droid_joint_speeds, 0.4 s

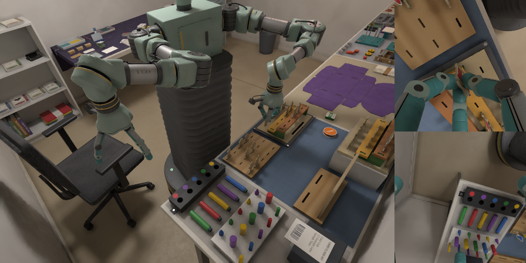R joints 93 -8 72 99 31 138 -55, 429 -456 307, 0 0 -100, 0 100 0, 142, tips 0 -82 147, 71 41 147, -71 41 147. L joints 83 36 -95 114 -128 100 -120, 428 138 109, -4 -1 -100, -97 -22 5, 0, tips 0 10 146, 6 -4 145, -5 -4 145. Torso joints 402. Base. Camera 947 -486 781, -65 34 -68, 53 84 -9

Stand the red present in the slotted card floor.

[0.00, 0.00, 0.00, -0.01, 0.00, 0.00, 0.00, 0.00, 0.000, 0.000, 0.000, 0.000, 0.000, 0.000, 0.000, 0.000, 0.000, -0.17, 0.21, -0.09, 0.17, -0.17, -0.14, 0.06, 0.99, 0.000, 0.000, 0.000, 0.000, 0.000, 0.000, 0.000, 0.000, 0.000, 0.000, 0.000, 0.000, 0.000]
